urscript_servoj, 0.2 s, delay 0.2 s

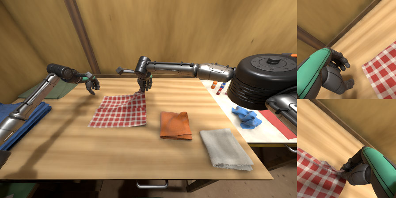R joints 106 9 -103 70 63 -64 72, 654 37 906, 4 0 -100, 100 -1 4, 0, tips 15 42 124, 22 51 126, 4 48 126, -13 47 122, -28 49 109. L joints 54 46 -27 86 48 -69 11, 654 327 899, 9 0 -100, -99 10 -9, 30, tips 15 -24 124, 21 -69 125, 4 -70 125, -13 -70 122, -28 -72 109. Torso joints 206. Base. Head 0 32. Camera 164 0 1262, 75 0 -66, 0 -100 0
servoj([1.8522, 0.1633, -1.8062, 1.2224, 1.0963, -1.1156, 1.2514]) # right
rq_move(255) # right
set_thumb([0.015, 0.042, 0.124]) # right
set_index([0.022, 0.051, 0.126]) # right
set_middle([0.004, 0.048, 0.126]) # right
set_ring([-0.013, 0.047, 0.122]) # right
set_little([-0.028, 0.049, 0.109]) # right
servoj([0.9403, 0.7957, -0.4771, 1.5024, 0.8300, -1.2008, 0.1909]) # left
rq_move(175) # left
set_thumb([0.015, -0.024, 0.124]) # left
set_index([0.021, -0.069, 0.125]) # left
set_middle([0.004, -0.070, 0.125]) # left
set_ring([-0.013, -0.070, 0.122]) # left
set_little([-0.028, -0.072, 0.109]) # left
set_torso([0.206])
set_base([0.000, 0.000, 0.0000])
set_head([0.0014, 0.5514])

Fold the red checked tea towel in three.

set_thumb([0.020, 0.076, 0.105]) # right
set_index([0.018, 0.030, 0.116]) # right
set_middle([0.005, 0.037, 0.120]) # right
set_little([-0.028, 0.050, 0.109]) # right
servoj([0.9503, 0.7661, -0.4972, 1.4789, 0.8016, -1.1984, 0.2074]) # left
rq_move(187) # left
set_thumb([0.016, -0.029, 0.123]) # left
set_index([0.021, -0.068, 0.125]) # left
set_middle([0.004, -0.069, 0.125]) # left
set_ring([-0.013, -0.069, 0.122]) # left
set_little([-0.028, -0.071, 0.109]) # left
set_base([0.000, 0.000, 0.0003])
set_head([-0.0002, 0.5528])
